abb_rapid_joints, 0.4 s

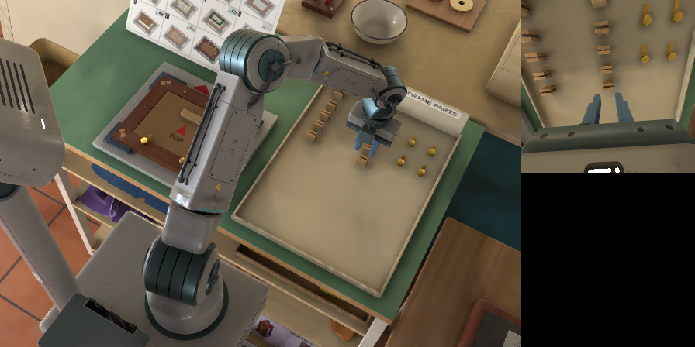R joints -11 49 -41 93 38 53 -43, 593 -154 83, -1 0 -100, -2 -100 0, 25. Torso joints 581. Base. Camera -280 -302 1319, 47 23 -85, 49 -87 4
MoveAbsJ [-11.1,49.5,-40.7,93.1,38.4,52.7,-42.7], vmax, fine, tool0;
g_MoveTo 24.9;
Set_torso [580.9];
Set_base [0.0,0.0,0.0];

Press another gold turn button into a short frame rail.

MoveAbsJ [-0.3,58.4,-39.5,74.8,38.5,60.3,-43.4], vmax, fine, tool0;
Set_base [0.0,0.1,0.0];
